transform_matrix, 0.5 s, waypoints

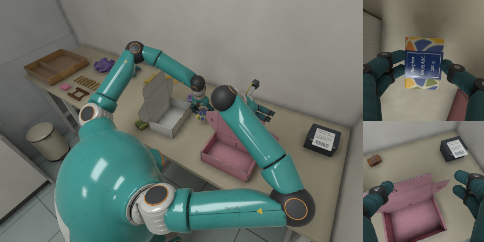R 524 -186 348, 76 1 -64, 1 -100 0, 86, tips 0 -52 146, 12 51 147, -12 51 147. L 545 130 101, 22 12 -97, 47 -88 0, 47, tips 0 32 145, 12 -32 147, -12 -32 147. Base. Camera 19 -471 855, 38 59 -71, 78 -61 -10
right matrix: 0.644 0.011 0.765 0.524 0.010 -1.000 0.006 -0.186 0.765 0.004 -0.644 0.348; gripper: 0.086; thumb: 0.000 -0.052 0.146; index: 0.012 0.051 0.147; middle: -0.012 0.051 0.147
left matrix: 0.853 0.474 0.218 0.545 0.460 -0.880 0.117 0.130 0.247 0.001 -0.969 0.101; gripper: 0.047; thumb: 0.000 0.032 0.145; index: 0.012 -0.032 0.147; middle: -0.012 -0.032 0.147
base: 0.000 0.000 0.000

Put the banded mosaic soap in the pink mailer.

right matrix: 0.645 0.010 0.764 0.525 0.010 -1.000 0.005 -0.186 0.764 0.004 -0.645 0.348; thumb: 0.000 -0.052 0.145
left matrix: 0.861 0.459 0.219 0.531 0.445 -0.888 0.113 0.161 0.247 0.000 -0.969 0.115; gripper: 0.032; thumb: 0.000 0.021 0.142; index: 0.012 -0.023 0.145; middle: -0.012 -0.023 0.145
